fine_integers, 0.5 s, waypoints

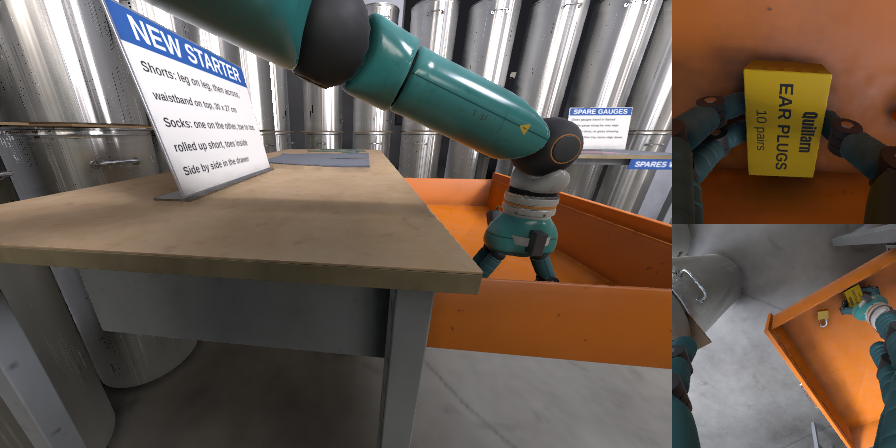R 495 -209 1117, 0 0 -100, 0 100 0, 126, tips 0 -75 146, 12 74 147, -12 74 147. L 590 21 662, 0 0 -100, 47 -88 0, 45, tips 0 31 145, 12 -31 146, -12 -31 146. Base. Head 34 20. Camera 168 53 912, 77 53 -34, 57 -82 0
49495,-20941,111722,-8,31386,-3,12610,0,-7490,14558,1152,7364,14673,-1152,7365,14673,58988,2059,66173,30455,7565,-14,4478,0,3128,14520,1152,-3052,14630,-1151,-3068,14638,0,0,0,6017,3480

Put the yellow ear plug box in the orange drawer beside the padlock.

49496,-20945,111724,-7,31385,-3,12610,0,-7487,14560,1152,7360,14675,-1151,7360,14675,59022,2071,65460,30418,7695,-11,2979,0,2042,14276,1151,-2197,14455,-1152,-2214,14463,0,-2,-4,6017,3480
